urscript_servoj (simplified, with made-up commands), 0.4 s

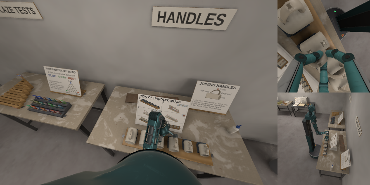R joints -3 5 110 -34 -103 -139, 372 -46 141, -27 -2 -96, -56 82 14, 7, tips 0 -10 152, 12 7 152, -10 6 152. Torso joints 819. Base. Head 18 48. Camera 105 25 893, 64 21 -74, 31 -95 0
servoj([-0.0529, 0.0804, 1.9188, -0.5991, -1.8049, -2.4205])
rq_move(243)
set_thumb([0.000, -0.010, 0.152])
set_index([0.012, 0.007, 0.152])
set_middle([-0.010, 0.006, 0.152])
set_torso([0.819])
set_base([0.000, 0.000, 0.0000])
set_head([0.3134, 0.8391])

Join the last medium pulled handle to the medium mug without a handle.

servoj([-0.0085, 0.0058, 1.9133, -0.5812, -1.6976, -2.3886])
rq_move(255)
set_thumb([0.001, -0.004, 0.149])
set_index([0.000, -0.002, 0.144])
set_middle([-0.003, 0.006, 0.149])
set_base([0.000, 0.000, 0.0002])
